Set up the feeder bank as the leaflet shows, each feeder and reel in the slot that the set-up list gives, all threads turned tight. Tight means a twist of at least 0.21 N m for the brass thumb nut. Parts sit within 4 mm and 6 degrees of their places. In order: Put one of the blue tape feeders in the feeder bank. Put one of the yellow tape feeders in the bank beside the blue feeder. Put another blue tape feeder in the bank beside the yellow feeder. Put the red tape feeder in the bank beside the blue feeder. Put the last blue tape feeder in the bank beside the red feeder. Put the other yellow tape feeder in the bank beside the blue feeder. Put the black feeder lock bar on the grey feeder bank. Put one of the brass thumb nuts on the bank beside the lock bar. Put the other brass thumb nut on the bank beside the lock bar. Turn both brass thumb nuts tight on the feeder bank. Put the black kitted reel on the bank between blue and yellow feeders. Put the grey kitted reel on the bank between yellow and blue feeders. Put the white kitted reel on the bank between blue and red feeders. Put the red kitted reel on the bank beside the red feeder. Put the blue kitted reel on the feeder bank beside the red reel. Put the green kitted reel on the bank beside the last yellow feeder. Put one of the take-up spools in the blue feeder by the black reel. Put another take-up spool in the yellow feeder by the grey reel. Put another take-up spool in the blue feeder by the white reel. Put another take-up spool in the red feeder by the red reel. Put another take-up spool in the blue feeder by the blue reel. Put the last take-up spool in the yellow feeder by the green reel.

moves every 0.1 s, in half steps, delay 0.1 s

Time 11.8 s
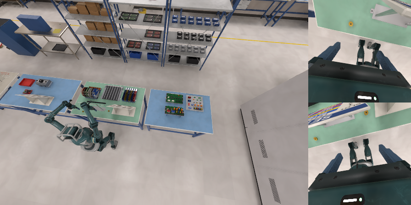C565 R260867388501600500599499486110e298834328 L179886402500600499599500486110e130849349

hold
R500496500 L500496500
R500488500e500488500 L500488500e500488500
R500476500e500474500 L500476500e500474500
R500464500e500462500 L500464500e500462500
R500452500e499458502 L500454500e502458501
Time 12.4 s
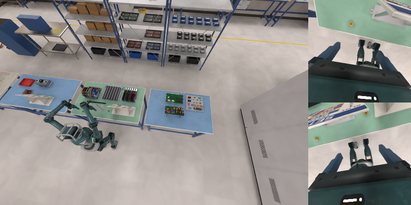C565 R260862389501600500599499486110e298829328 L179881402500600499599500486110e130844349

R500446500e496456502 L500446500e503454500
R500452500e499456502 L500450500e503456500
R500458500e500458500 L500456500e500458500
R500458500e500458500 L500460500e500458500
R500456500e500458500 L500458500e500458500
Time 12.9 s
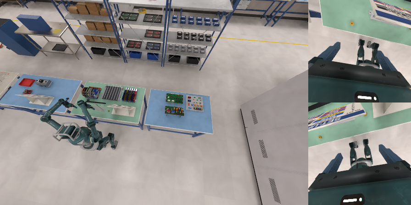C565 R260850389501600500599500486110e297818328 L179869402500600499599500486110e130832349

R500456500e500458500 L500456500e500458500
R500460500e500458500 L500458500e500458500
R500460500e500458500 L500460500e500458500
R500458500e500458500 L500460500e500458500
R500458500e500458500 L500458500e500458500
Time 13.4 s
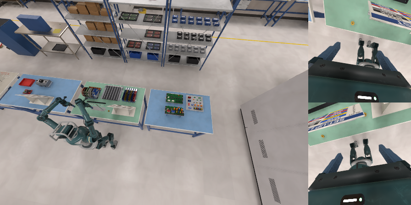C565 R260839389501600500599499486110e297807328 L179858402500600499599500486110e130821349

R500458500e500458500 L500458500e500458500
R500460500e500458500 L500458500e500458500
R500458500e500458500 L500458500e500458500
R500460500e501458498 L500460500e500458500
R500464500e503458500 L500464500e497460500
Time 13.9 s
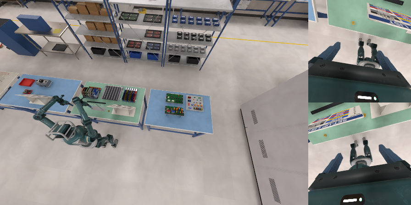C565 R260828389501600500599499486110e297796328 L179847402500600499599500486110e130810349

R500474500e504460498 L500474500e494464501
R500486500e504474498 L500486500e497478500
hold
hold
hold
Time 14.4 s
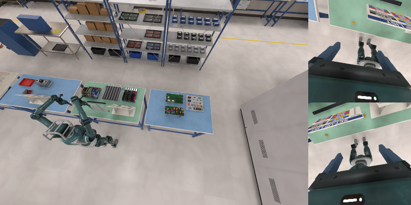C565 R260824389501600500599499486110e298791327 L179843402500600499599500486110e130806349

hold
L504502498500500500460
L518518491503502500460e491514508
L536538481506504499460e483528520
L554556472508506496460e485528521
L566566467509506495460
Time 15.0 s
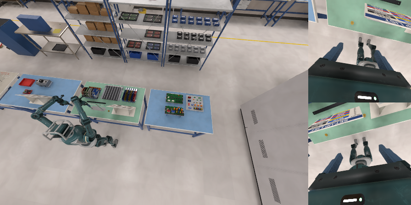C565 R260824389501600500599499486110e298791328 L184849400500600502599500484086e128810352

L572572463511506496463
L573574464510506498500
L573574464510508498500
L573574464511508496500
L573572464511508496500e543486520
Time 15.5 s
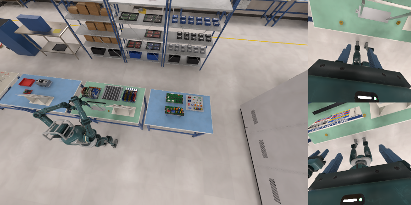C565 R260824389501600500599499486110e298791328 L203868390503599511598499478044e133809357

L572572469509506495500e555482522
L573574474509506495500
L573574480509506495500
L575572487511508496500
L576572493510508498500
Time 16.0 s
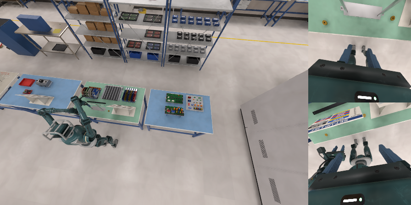C565 R260824389501600500599499486110e298791328 L222887383508598520596498472044e151806364

L578572499508506496500e602504530
L579572505508504496500
L578572512508506496500
L578572518510506498500
L579572524511506496500
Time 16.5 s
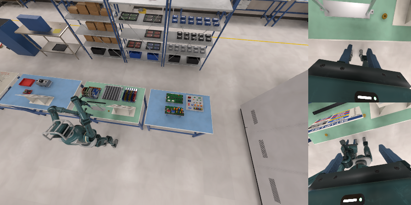C565 R260824388501600500599499486110e298791328 L242906384511596527594499467044e178811372

L581572528511504496500e597546515
L580570532508504496500
L580570532508506496500e569580526
L580570532510506498500e550604536
L581570530511506496500e540618536
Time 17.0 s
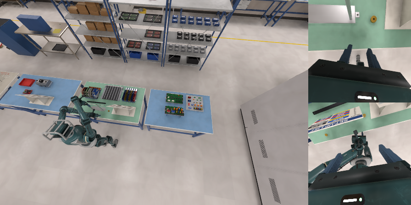C565 R260824388501600500599499486110e298791328 L263924390515593533593499462044e198829378

L578566531511504496500e534624528
L571560527508504496500e530622517
L553546523507502498500e521596507
L534532518506502499500e513564500
L515516513e506534499
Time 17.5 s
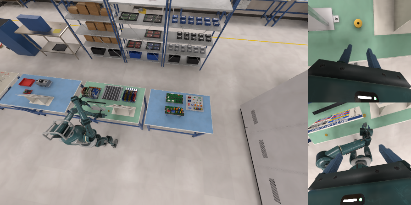C565 R260824389501600500599499486110e298791328 L280940396518591538591500459044e205856382

hold
L500500503501500498500
hold
L499500502
hold
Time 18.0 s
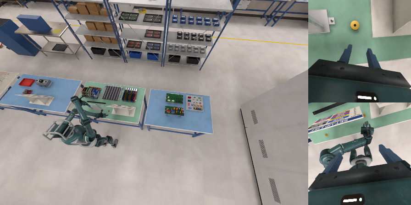C565 R260824389501600500599499486110e298791328 L281941397518590539591500458044e205857382

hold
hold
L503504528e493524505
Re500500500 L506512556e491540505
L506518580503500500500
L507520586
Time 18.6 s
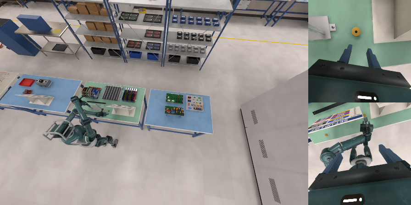C565 R260824389501600500599499486110e298791328 L282943407518590540591500459044e204863382

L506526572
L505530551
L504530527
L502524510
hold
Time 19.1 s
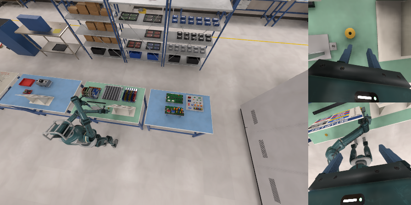C565 R260824389501600500599499486110e298791328 L283950419518590540591500458044e206871380

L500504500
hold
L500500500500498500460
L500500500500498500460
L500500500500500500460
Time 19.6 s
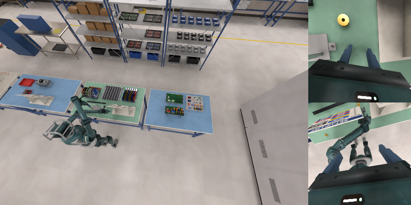C565 R260824389501600500599499486110e298791328 L283951419518590541591500459034e206872380

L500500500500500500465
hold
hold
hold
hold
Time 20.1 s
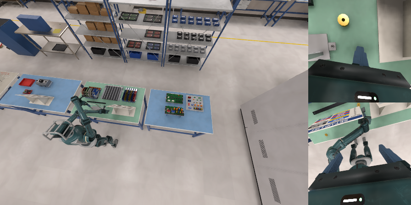C565 R260824389501600500599499486110e298791328 L283951419518590541591500459000e206872380

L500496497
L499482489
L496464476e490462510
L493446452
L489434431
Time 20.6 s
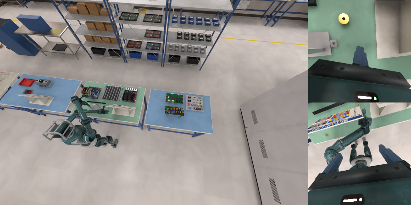C565 R260824389501600500599499486110e298791328 L282944413518589541591500459000e204865382

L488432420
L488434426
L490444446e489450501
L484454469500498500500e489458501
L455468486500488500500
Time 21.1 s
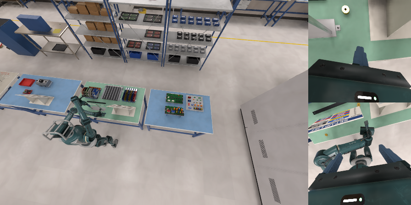C565 R260824388500600500599500486110e298791328 L279928398518589541591500460000e200852383

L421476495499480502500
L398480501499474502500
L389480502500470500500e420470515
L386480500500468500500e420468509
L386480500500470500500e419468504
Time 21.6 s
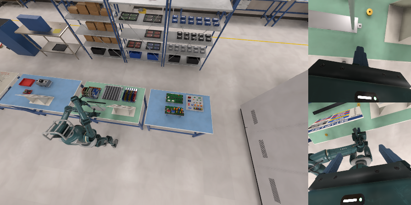C565 R260824389500600500599500486110e298791328 L254922397509589544598500481000e182844387

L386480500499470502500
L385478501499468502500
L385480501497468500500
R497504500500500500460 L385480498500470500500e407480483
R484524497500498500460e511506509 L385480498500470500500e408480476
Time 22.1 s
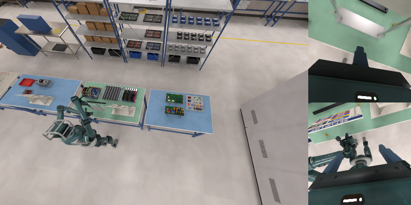C565 R260824389500600500599500486109e298791328 L225917397497589545600499508000e158839386

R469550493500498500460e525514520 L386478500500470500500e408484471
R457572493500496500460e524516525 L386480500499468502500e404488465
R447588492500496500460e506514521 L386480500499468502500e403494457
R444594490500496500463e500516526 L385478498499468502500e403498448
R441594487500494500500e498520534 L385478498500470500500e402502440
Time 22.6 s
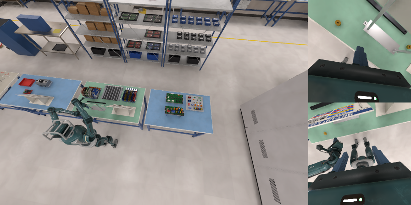C565 R249843387501600500599499489064e301795333 L195911396485590542594499535000e133836375

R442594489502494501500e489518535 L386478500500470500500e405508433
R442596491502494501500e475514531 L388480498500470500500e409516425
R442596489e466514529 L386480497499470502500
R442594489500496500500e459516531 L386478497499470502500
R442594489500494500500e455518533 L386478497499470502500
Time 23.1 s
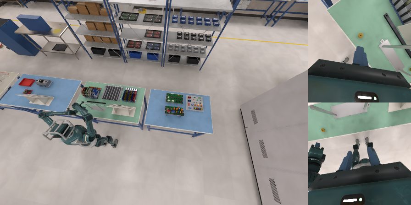C565 R234868384501600501600499493045e294799342 L166905396475590536581499558000e109841355

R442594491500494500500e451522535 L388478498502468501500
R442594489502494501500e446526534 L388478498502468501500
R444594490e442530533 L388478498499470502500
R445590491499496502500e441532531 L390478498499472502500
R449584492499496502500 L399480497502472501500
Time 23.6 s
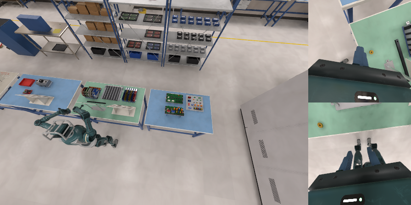C565 R219893381501600501600499498045e280806351 L137900395467590528563499578000e096855333

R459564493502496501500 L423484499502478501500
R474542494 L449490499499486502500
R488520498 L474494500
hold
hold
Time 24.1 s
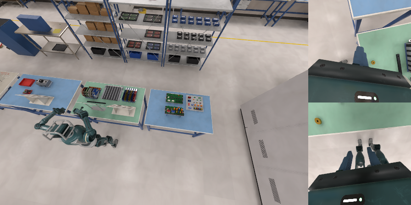C565 R213903380501600501600499500045e272811354 L125898394464590524554499584000e095860327

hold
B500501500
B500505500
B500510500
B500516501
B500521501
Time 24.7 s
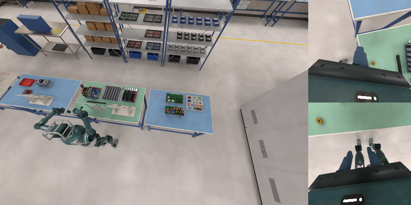C565 R210903381500600501600500500045e269810355 L122898395464590524554499584000e091860328

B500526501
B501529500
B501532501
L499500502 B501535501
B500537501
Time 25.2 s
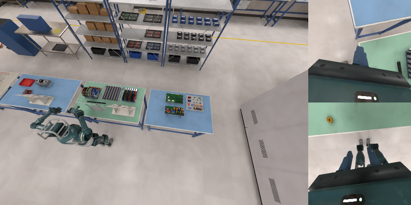C565 R194903383501600501600499500045e253810357 L106898397464590524553499585000e076860330

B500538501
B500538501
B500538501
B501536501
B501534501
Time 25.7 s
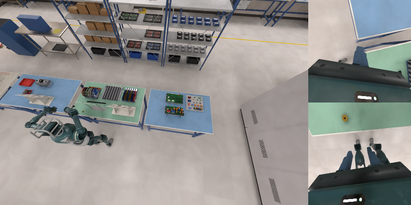C565 R174903386501600501600499500045e234810360 L086898399464590524553499585000e056860332

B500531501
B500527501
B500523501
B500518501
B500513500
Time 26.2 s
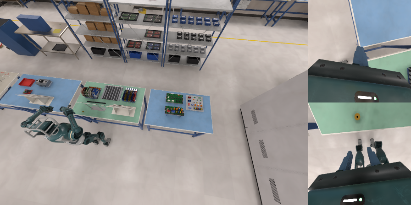C565 R160903388501600501600499501045e220810362 L072898401464590523553499585000e042860334

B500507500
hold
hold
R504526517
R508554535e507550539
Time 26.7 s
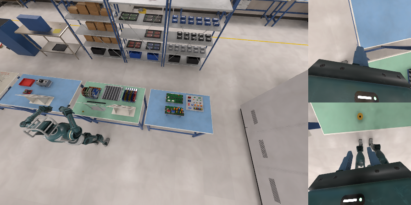C565 R159905389501600502600499501045e218812364 L071898401464590524553499585000e041860334

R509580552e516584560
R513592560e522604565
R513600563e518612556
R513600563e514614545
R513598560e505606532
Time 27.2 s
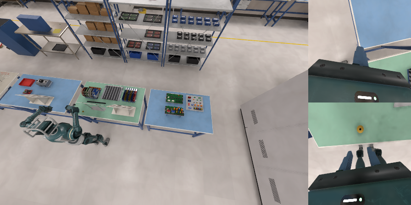C565 R161928404500600501600500501045e222838378 L071898401464590524553499585000e041860334

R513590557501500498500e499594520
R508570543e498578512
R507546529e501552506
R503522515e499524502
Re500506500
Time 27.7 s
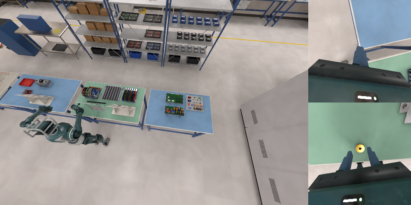C565 R163944414501600501600499501045e222855381 L071898401464590524553499585000e041860334

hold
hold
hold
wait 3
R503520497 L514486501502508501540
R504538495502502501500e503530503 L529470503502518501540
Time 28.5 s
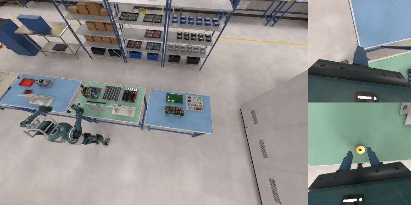C565 R163944414500600502600499501045e222856381 L071898401464590524553499585000e041859334

R504538495e506532502 L543456504503528503540
R503526500502500501460e507526501 L550448505506534502540
R500512503500500500460 L555446506506536502540
R500504500500500500460 L555446506504536501540
L555446506503534503540
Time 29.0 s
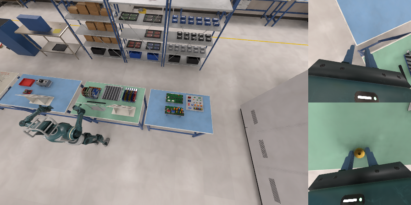C565 R164951414500600502600500501031e223862381 L081887402469588535572497569035e042855337

L555444506505534504540
L556444504505536504540
L556446504504536501538
L556446504504536501500
L556444504506536502500
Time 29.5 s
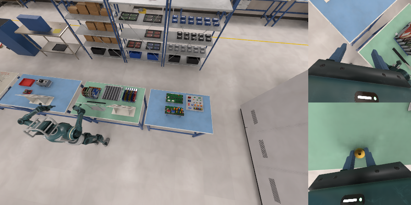C565 R164951414500600502600500501029e223861381 L097871404482586548592497540085e045845344

L556444504506536502500e515460513
R500500500 L556446504506534502500e517458511
L556446504504534501500
R500496500 L557446503503536503500
R501478498 L554448503503534503500
